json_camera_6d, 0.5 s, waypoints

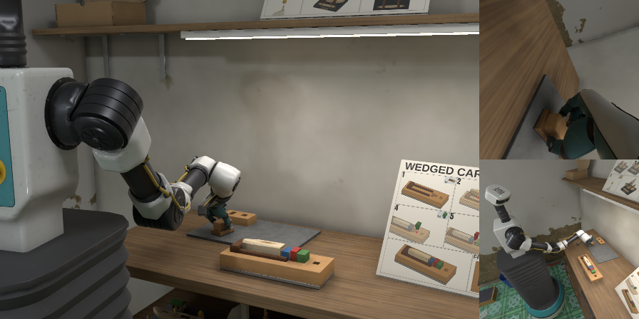R -53 192 1678, 37 74 56, -75 -12 65, 17, tips 15 24 124, 16 68 125, 6 44 74, -10 40 66, -21 39 59. Base. Camera 1374, -2 -98 -21
{"arm": {"position": [-0.053, 0.192, 1.678], "rotation": [-0.550, 0.663, -0.507, -0.749, -0.123, 0.651], "gripper": 0.017, "thumb": [0.015, 0.024, 0.124], "index": [0.016, 0.068, 0.125], "middle": [0.006, 0.044, 0.074], "ring": [-0.010, 0.040, 0.066], "little": [-0.021, 0.039, 0.059]}, "base": [0.000, 0.000, 0.000]}

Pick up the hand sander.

{"arm": {"position": [-0.053, 0.193, 1.678], "rotation": [-0.550, 0.663, -0.508, -0.749, -0.123, 0.651], "gripper": 0.000, "thumb": [0.017, 0.046, 0.119], "index": [0.018, 0.048, 0.120], "middle": [0.007, 0.044, 0.071], "ring": [-0.010, 0.040, 0.063], "little": [-0.021, 0.039, 0.057]}, "base": [0.000, 0.000, 0.000]}
